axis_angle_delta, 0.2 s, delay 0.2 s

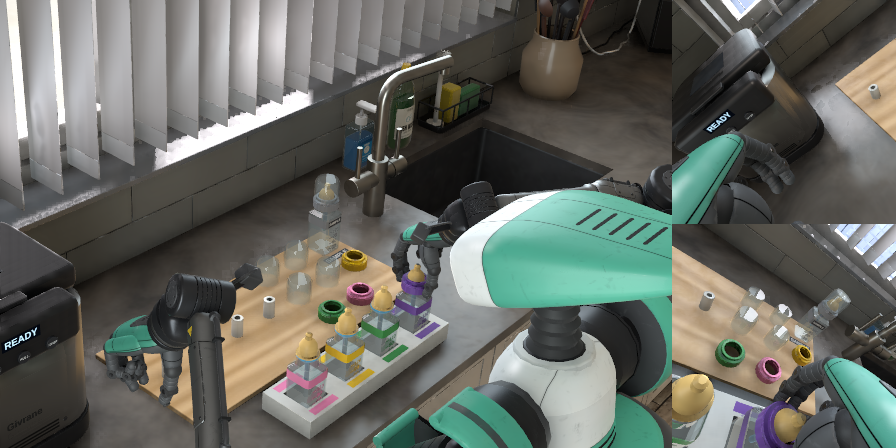R 421 -239 118, 2 0 -100, 97 -24 2, 45, tips 15 16 124, 24 75 125, 7 76 125, -10 40 66, -21 39 60. L 427 336 223, -1 0 -100, -100 -1 1, 34, tips 15 -22 124, 23 -71 125, 6 -71 125, -10 -40 66, -22 -39 59. Base. Camera -411 1057 1131, 53 -68 -51, -76 -64 7

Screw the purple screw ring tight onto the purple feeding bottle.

right position: 0.0 0.1 -0.1; rotation: 0.02 0.00 -1.00 43.9; gripper: 2.6; thumb: 0.2 2.7 -0.6; index: -0.1 -1.1 -0.3; middle: -0.1 -1.2 -0.3; ring: 0.0 0.0 -0.4; little: 0.1 0.1 -0.5
left position: 0.0 0.0 0.0; thumb: 0.0 0.1 0.0; index: 0.0 0.0 0.0; middle: 0.0 0.0 0.0; ring: 0.0 0.0 0.0; little: 0.0 0.0 0.0
base: 0.0 0.0 0.0
